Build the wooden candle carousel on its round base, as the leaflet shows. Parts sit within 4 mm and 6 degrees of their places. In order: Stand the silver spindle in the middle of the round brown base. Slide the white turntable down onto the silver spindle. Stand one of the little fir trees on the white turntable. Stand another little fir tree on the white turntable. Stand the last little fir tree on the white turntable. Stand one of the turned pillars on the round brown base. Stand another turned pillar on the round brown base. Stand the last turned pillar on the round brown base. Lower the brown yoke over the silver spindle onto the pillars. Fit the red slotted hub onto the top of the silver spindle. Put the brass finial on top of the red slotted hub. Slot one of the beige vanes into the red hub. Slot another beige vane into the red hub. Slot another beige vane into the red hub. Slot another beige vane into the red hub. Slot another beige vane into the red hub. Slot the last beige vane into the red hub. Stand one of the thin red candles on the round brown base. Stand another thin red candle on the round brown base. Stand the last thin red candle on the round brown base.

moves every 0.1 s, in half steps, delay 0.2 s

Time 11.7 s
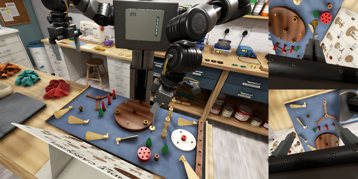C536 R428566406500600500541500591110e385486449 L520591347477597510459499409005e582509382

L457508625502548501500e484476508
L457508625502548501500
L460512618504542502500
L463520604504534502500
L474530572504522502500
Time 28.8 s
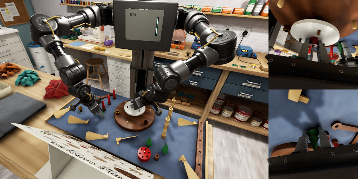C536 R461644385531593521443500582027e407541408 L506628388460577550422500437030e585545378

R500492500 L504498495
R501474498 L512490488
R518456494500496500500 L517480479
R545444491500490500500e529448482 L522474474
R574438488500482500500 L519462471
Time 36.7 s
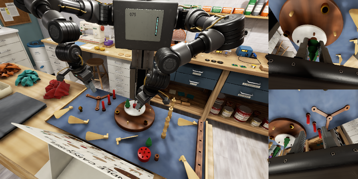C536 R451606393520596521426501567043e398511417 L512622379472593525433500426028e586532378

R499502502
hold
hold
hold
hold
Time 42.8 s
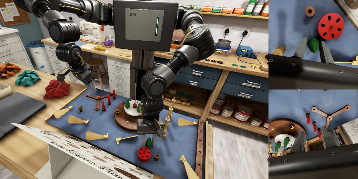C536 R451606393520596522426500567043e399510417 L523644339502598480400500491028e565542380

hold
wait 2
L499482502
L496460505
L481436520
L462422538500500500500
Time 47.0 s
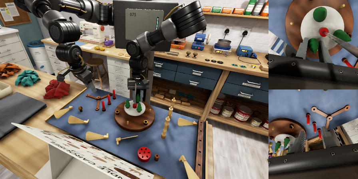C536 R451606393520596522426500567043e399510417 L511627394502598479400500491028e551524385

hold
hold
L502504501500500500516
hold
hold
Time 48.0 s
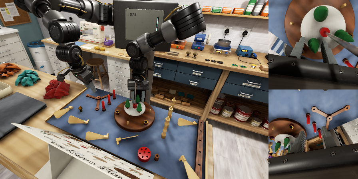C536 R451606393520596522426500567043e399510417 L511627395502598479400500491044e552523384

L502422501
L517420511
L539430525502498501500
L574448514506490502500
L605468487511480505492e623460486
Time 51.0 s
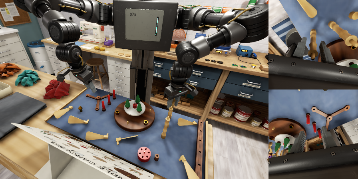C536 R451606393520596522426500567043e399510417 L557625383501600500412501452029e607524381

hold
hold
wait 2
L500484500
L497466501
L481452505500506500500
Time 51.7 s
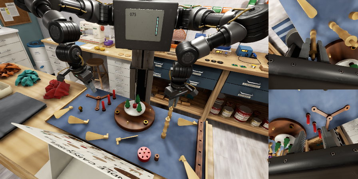C536 R451606393520596522426500567043e399510417 L557625383501600500412501452018e607523381

L459448511500512500500e464446502
L421450517500522500500e427444498
L393458523500528500500
L387476522500522500500
L404496518500512500500
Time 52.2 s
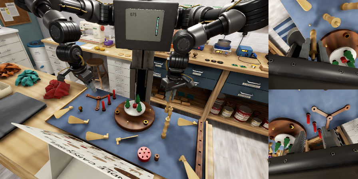C536 R452606393520596522426500567043e399510417 L545612385500600500408500462018e594513381

L446512510
L484516502
L503512499
hold
hold
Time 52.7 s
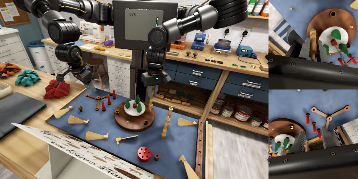C536 R451606393520596522426500567043e399510417 L529612388501600500405501470018e581514380

L497502501
hold
hold
L502504501
L500506500502500501500
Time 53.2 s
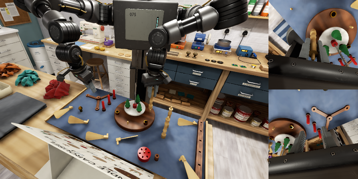C536 R451606393520596522426500567043e399510417 L529612388501600500405501469018e581514380

L500510500
L501512498
L501514498
L500512500
L499512502
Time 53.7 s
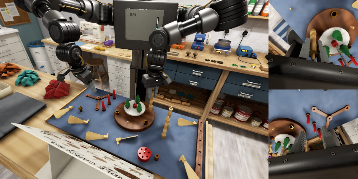C536 R451606393520596522426500567043e399510417 L529614388500600501405500470018e582516380

L500512500
L500514500
L500514500
L500512500
L500512500
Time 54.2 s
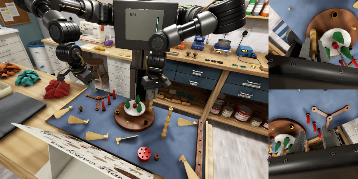C536 R451606393520596522426500567043e399510417 L529617388500600501405501469018e581518379

L500512500
L500514500
L500512500
L500508500
L500502500
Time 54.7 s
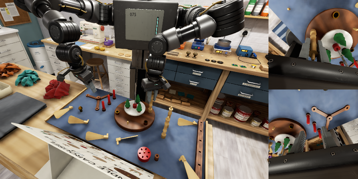C536 R451606393520596522426500567043e399510417 L529620388500600501405501469018e581521379

hold
hold
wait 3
L500502500500500500516
hold
hold
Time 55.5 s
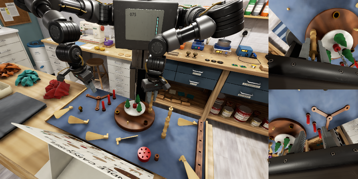C536 R451606393520596522426500567043e399510417 L529620388500600501405501469022e581521379

hold
L499498502
L499480502
L500458500
L502434501
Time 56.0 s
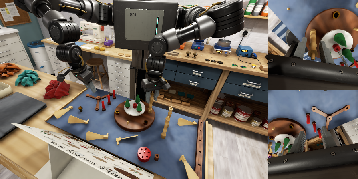C536 R451606393520596522426500567043e399510417 L529618388500600501405500470034e581519379

L504422495500498500500
L513434464499484502500
L526460426500468500500
L537490396500452500500e537490505
L541510381500442500503e530506500
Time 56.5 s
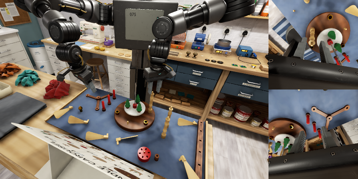C536 R451606393520596521426500567043e399510417 L532602381500600500409500459034e587508382

L540520382500442500500e521518496
L538524394498448499500e507522494
L527528425498464499500
L515528454498478499500
L507518479
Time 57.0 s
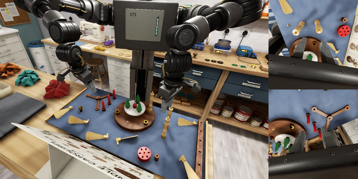C536 R451606392520596522426500567043e399510417 L541606354500600501436500423037e591514380

L502510494497496501500
L500504500
hold
hold
hold
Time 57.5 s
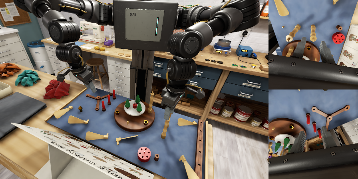C536 R451606393520596521426500567043e399510417 L542608351499600499440499420037e592516380

hold
L497500501
hold
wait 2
L502522501
L502544501501500498500
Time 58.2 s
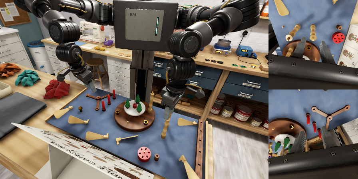C536 R451606393520596522426500567043e399510417 L542608351499600499440499420037e591516380

L502564501
L501570498
L500562500
L500548500500502500500
L500526500
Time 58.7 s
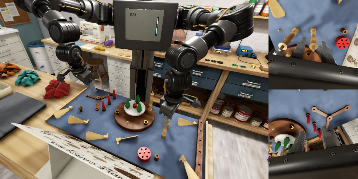C536 R451606392520596522426500567043e399510417 L542622351500600500440500420037e589526378

L502510501500500500500
L500502500
L500502500500500500472
hold
hold
hold
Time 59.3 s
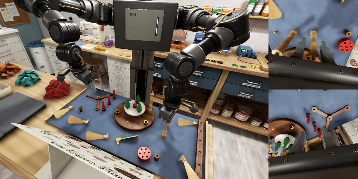C536 R451606393520596522426500567043e399510417 L542625351500600500439500421037e589528378

hold
hold
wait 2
L500486500
L497470501
L489462506
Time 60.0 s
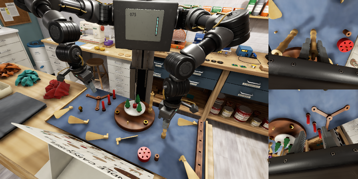C536 R451606393520596522426500567043e399510417 L542625351500600500439501421018e589527378

L473464513500502500500e483464504
L443466522500508500500e459462505
L416472530500512500500
L396478537500514500500
L388480540500514500500
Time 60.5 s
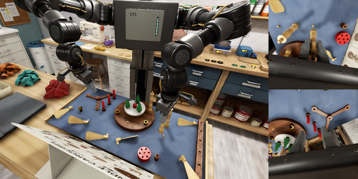C536 R452606393520596522426500567043e399510417 L534615354500600500437500423018e581520379

L388484540500516500500
L393486538500516500500
L406492532500512500500
L423498524500508500500
L455510514
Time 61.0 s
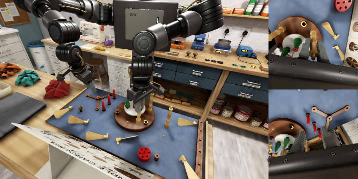C536 R451606393520596522426500567043e399510417 L506610364501600500427501432018e557519383

L485516505
L501514498
L503506497
hold
hold
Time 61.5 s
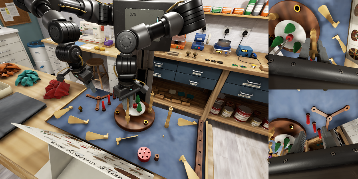C536 R451606393520596522426500567043e399510417 L498612366501600500425501434018e552521385

hold
L500504500
L502508501501500503500
L502512501
L502514501e502492501
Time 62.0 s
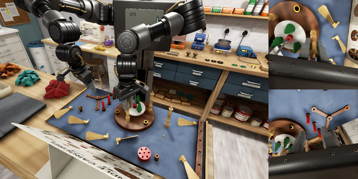C536 R451606393520596522426500567043e399510417 L498613366501600500425501434018e552522384

L500514500e497492503
L497512501e497498501
L499512502
L500512500
L500514500
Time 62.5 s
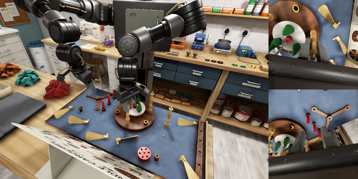C536 R451606393520596522426500567043e399510417 L498615366500600501425500434018e552523385

L500512500
L500512500
L500512500
L502512501
L502512501
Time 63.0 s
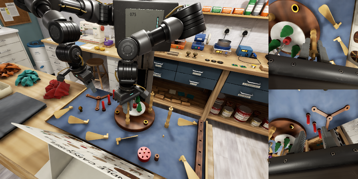C536 R451606393520596522426500567043e399510417 L498618366500600501425500434018e551525384

L500510500
hold
hold
L500506500500500500516
hold
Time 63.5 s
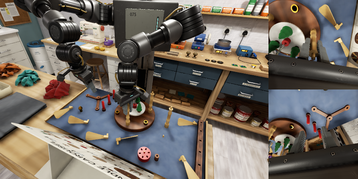C536 R451606393520596521426500567043e399510417 L498620366500600501425500434018e551526384

hold
hold
L500496500
L500474500
L502450501
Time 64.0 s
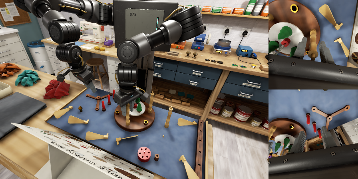C536 R451606393520596522426500567043e399510417 L498620366500600501425500434034e551526384

L502426501
L501416498
L505420483
L518434466500502500500
L558456470500506500500
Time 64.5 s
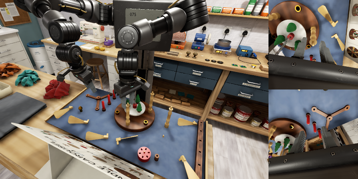C536 R451606393520596522426500567043e399510417 L498604366500600500425500434034e553514386

L599480487500510500500e596462484
L624502504500516500500e621472481
L626514514500520500503e625482487
L626522520500520500500e624490493
L620524520500518500500
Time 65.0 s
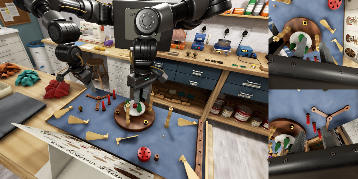C536 R451606392520596522426500567043e399510417 L519596362500600500420500441034e577507382

L608532517500514500500
L593542515501510498500
L565546510
L533540505500502500500
L510524502
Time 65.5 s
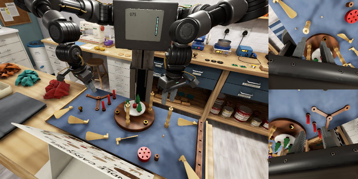C536 R451606393520596522426500567043e399510417 L547604367500600500413500451037e601511382

hold
hold
hold
hold
hold
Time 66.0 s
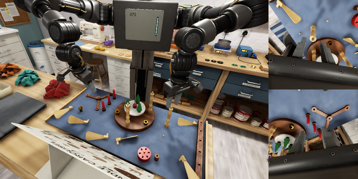C536 R451606393520596522426500567043e399510417 L549608367500600500412499452037e603513382

L500522500
L500542500
L500562500
L500568500501500498500e484532491
L500562500
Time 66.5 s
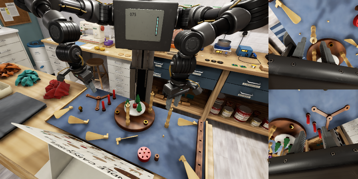C536 R451606393520596521426500567043e399510417 L549613367500600500412500452037e602518381

L500546500
L502526501
L502510501
hold
L499502502500500500472
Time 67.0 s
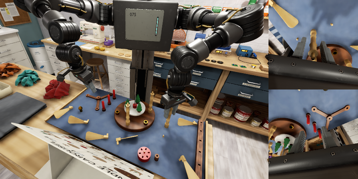C536 R451606393520596522426500567043e399510417 L550625367501600500412501452037e599524379

hold
hold
hold
hold
hold
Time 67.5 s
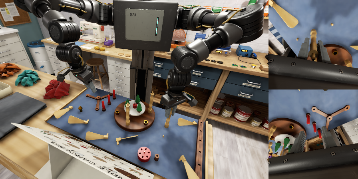C536 R451606393520596522426500567043e399510417 L550625367501600500412501452019e599524379

hold
hold
R499514513497498501500 L500486500
R498528530494496504500 L499470502
R497548549491492507500 L498462516500502500500
R497564564485488511500e478540506 L495462539500506500500
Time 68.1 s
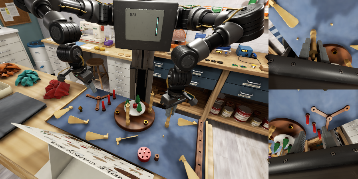C536 R451609395519596520425501566043e397512418 L549622367500600500412501452018e600522380

R494578576481484514500e485552500 L488470571500512500500
R494580578478484517500e498552490 L483478599500516500500
R494578571480484516500e504558484 L479486617500522500500
R497572559484486513500e509572484 L477488623502524501500
R498560540489490511500 L467492621503526499500
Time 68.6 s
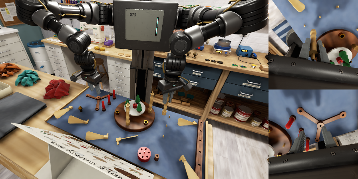C536 R450627413505600506417501556043e396526416 L546614387500600499407500462018e598516381

R497542523493494506500 L450490609503528499500
R498524510 L423490585500530500500e382474507
L399488555500530500500
L382488522503528499500
L376490496502526501500
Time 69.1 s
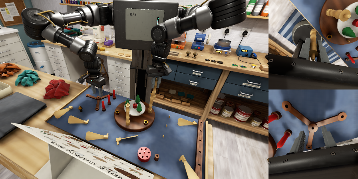C536 R450636419500600500414500552043e398536414 L530611411501600499401500487018e573513381

L377492479499524502500
L382496472499522502500e416490530
L400502469499518502500e432490528
L425512471499514502500
L458518480
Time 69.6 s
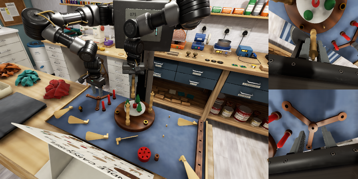C536 R450636419500600500414500552043e398536414 L500609407501600500400501508018e550512388

L487520490
L502514496
hold
hold
hold
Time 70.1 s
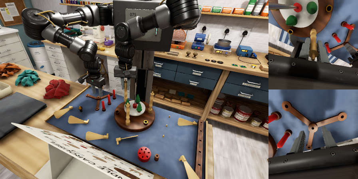C536 R450636419500600500414500552043e398536414 L494612404500600500401500511018e546515389

hold
L500504500
L503508499
L502512501
L500514500
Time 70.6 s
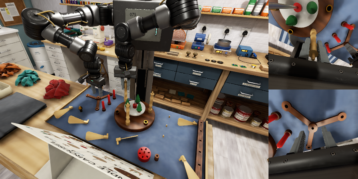C536 R450636419500600500414500552043e398536414 L494613404500600500401500511018e546515388

L498514499
L501512498
L500512500
L500512500
L500512500
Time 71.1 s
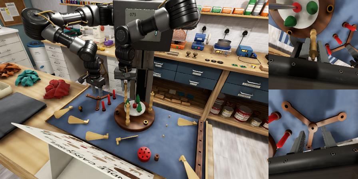C536 R449636419500600500414500552043e398536414 L494616404500600500401500511018e545518388

L500512500
L500512500
L500512500
L500512500
L500514500
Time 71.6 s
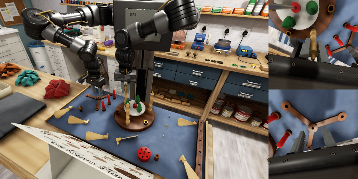C536 R449636419500600500414500552043e398536414 L494618404500600500401500511018e545520388

L500512500
hold
L500502500
hold
hold
hold
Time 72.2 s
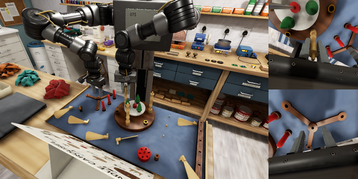C536 R450636419500600500414500552043e398536414 L494620404500600500401500511018e544521388

hold
hold
R500518500
R501536498
R503542499
R502536501
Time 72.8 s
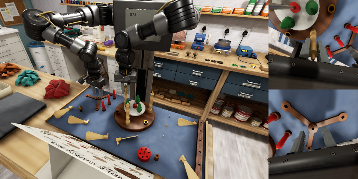C536 R450639419500600500414500552043e398539414 L494620404500600500401500511018e544521388

R500524500
hold
R500502500
R500502500500500500472
hold
hold
